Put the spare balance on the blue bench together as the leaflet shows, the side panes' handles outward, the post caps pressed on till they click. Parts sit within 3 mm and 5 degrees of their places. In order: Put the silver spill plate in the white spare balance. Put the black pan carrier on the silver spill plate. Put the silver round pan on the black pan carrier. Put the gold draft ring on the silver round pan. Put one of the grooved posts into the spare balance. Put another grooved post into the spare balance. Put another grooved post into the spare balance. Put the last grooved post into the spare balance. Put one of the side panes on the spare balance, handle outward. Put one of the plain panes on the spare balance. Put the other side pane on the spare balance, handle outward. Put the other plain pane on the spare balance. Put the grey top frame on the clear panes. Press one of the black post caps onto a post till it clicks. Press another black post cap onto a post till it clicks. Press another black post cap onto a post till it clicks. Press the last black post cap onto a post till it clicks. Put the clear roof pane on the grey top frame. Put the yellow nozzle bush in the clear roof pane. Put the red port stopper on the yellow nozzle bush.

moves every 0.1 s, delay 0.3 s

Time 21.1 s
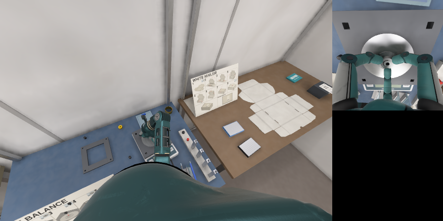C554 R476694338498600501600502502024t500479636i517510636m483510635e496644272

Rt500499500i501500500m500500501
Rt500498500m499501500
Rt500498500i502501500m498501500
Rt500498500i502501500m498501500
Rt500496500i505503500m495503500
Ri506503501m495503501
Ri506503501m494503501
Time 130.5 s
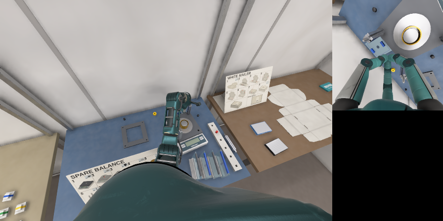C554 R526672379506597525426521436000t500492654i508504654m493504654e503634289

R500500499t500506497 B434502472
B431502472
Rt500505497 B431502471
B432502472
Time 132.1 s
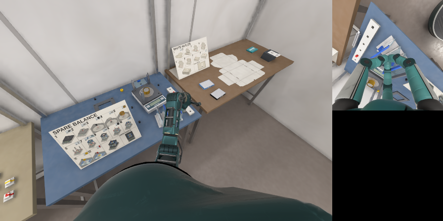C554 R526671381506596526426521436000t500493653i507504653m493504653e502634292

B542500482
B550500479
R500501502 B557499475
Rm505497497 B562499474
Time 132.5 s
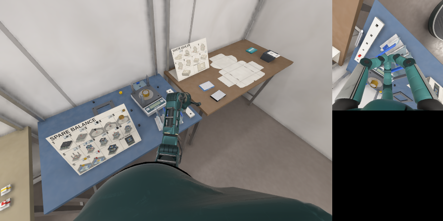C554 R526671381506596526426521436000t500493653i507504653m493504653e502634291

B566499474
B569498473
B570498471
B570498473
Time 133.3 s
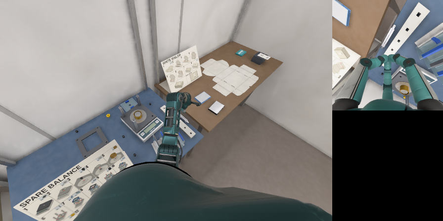C554 R526671380506597525426521436000t500493653i507504653m493504653e502634290

R500499498t500504498 B545499485
B536499487
Rm504498497 B527499490
B517499495
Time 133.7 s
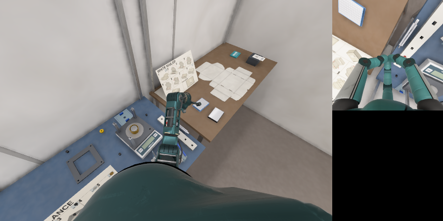C554 R527672380506597525426521436000t500492652i507504652m493504653e502634290

hold
hold
hold
hold
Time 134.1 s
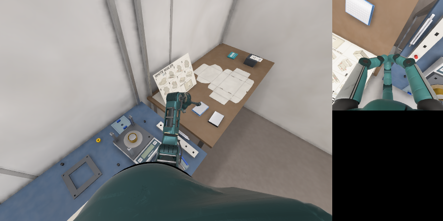C554 R526672380506597525426521436000t500492652i507504652m493504653e502634290

hold
Rm505497498
hold
hold
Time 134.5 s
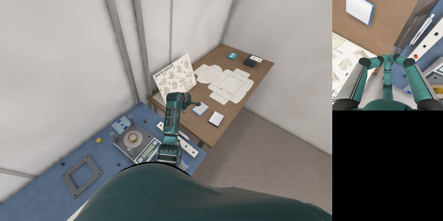C554 R526671380506597525426521436000t500492652i507504652m493504652e502634291

hold
R495508498498495499500 B500500500
R489517497495490499500
R485524497494486499500
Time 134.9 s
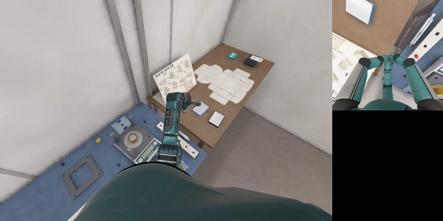C554 R526671380506597525426521436000t500492652i507504652m493504653e502634290

R484527497494484498500
R483528495493483498500
R483528495493484499500
R483528496493484500500
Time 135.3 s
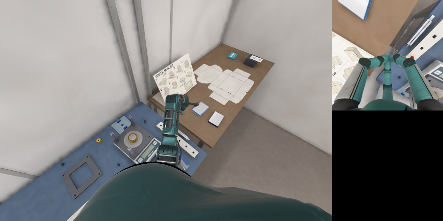C554 R523676379505598521433519429000t500492652i507504652m493504653e501635290

R483528496493483500500
R483530496493483501500
R485532496493485501500
R489531497495489501500
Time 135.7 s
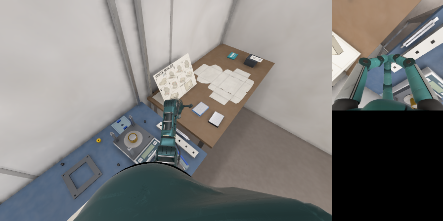C554 R515690377503599511455511411000t500492652i507504652m493504653e500635290

R494527498497494501500
R498516499
hold
hold
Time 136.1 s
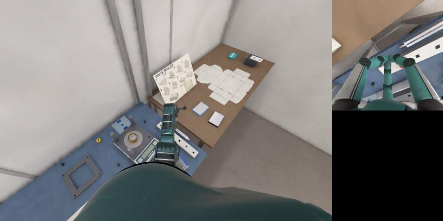C554 R509703375501600501475501403000t500492652i507504652m493504653e500633293

hold
hold
R499508500500499500500
R498515501
R497518502
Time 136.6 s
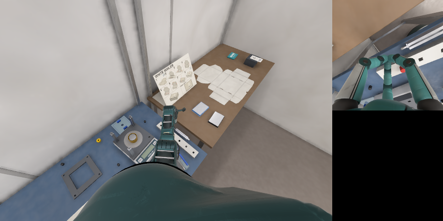C554 R508707375500600500477500403000t500492652i507504652m493504653e500632294

R498516503
R499511501
R500504500501500500500
R500500500
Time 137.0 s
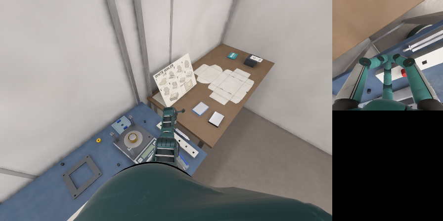C554 R508712375500600500478500403000t500492652i507504652m493504653e500630297

hold
hold
R497501497
R494500494
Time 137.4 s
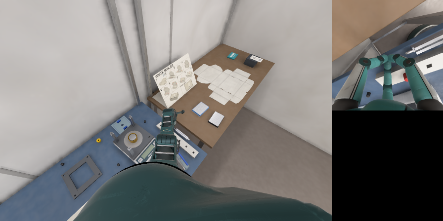C554 R507715376500600500478500403000t500492652i507504652m493504653e500628299

R493500491
R493500491
R493501491
R493501492
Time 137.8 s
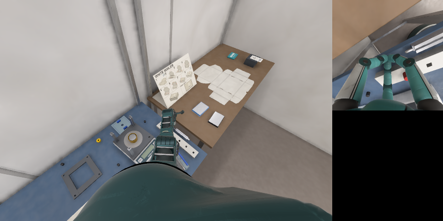C554 R506715374500600500478500403000t500492652i507504652m494504653e499630297

R493501492
R493501493
R495500495
hold
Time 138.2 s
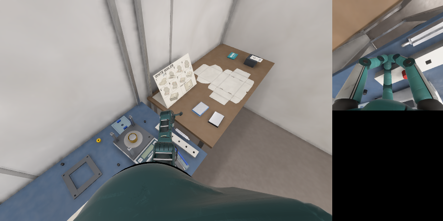C554 R503715371500600501478501403000t500492652i507504652m493504653e498633292

Rm504498497
hold
hold
R502489503t500501499i498499498m502499498
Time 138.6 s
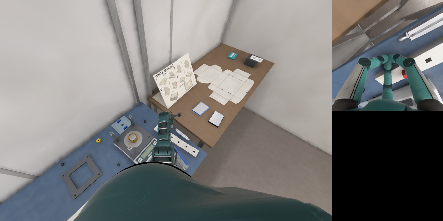C554 R501715369500600500478500403000t500492652i507504652m494504653e497635289

R504478504500501500500t500490501i508504500m491505501
R504473503500509500500t500478501i517510501m481511501
R503475500499518501500t500476500i520511501m478513501
R504483499498528502500m485509500
R505491499498535503500t500494500
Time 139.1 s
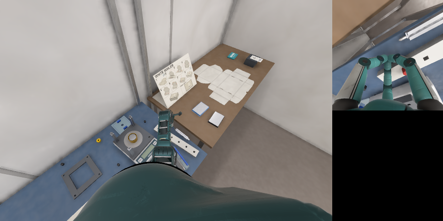C554 R502710370500600500477500403003t500490652i508505652m492505652e497636288

R504497498498538503500t500499500
R504499497498538502500
R504499497499539502500t500501500m501500500
R504499496499539502500
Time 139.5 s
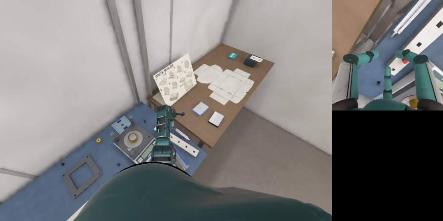C554 R504703370497600499443497418048t500467652i527515653m472516653e496635290

R504499496500539502500
R504499496500538502500t500501500m501499500
R504499495500538502500
R503499494501539502500
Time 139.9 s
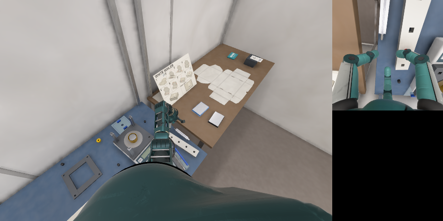C554 R506702368493600501408494462048t500467652i528516653m472516653e495630296

R503499494501539502500
R503499494501539502500
R503498494502538502500
R502499494502538502500
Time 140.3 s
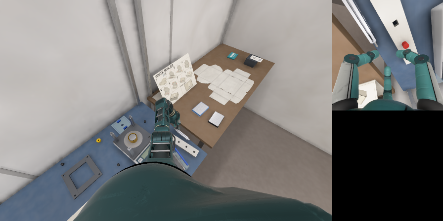C554 R507702366492599507402491518047t500468652i528516653m472516653e496626301

R502499495501539502500
R502499496501539502500
R502500496501538501500
R502500496500538501500
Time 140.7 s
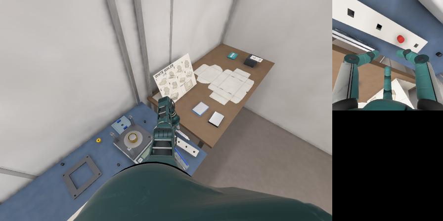C554 R508702363494599514428487568047t500468652i528516653m473516653e498623304

R503500497500539502500
R503500499500539502500
R503501499500539501500
R503500500500539501500
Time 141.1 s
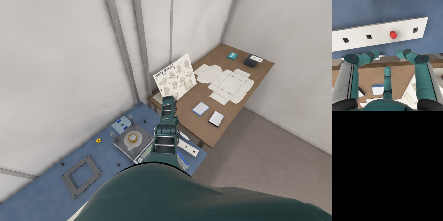C554 R509702362502599516476485596047t500468652i528516653m473516653e500620307

R502501500500538501500
R503501500499538501500
R503502501499539500500
R504501502499539500500
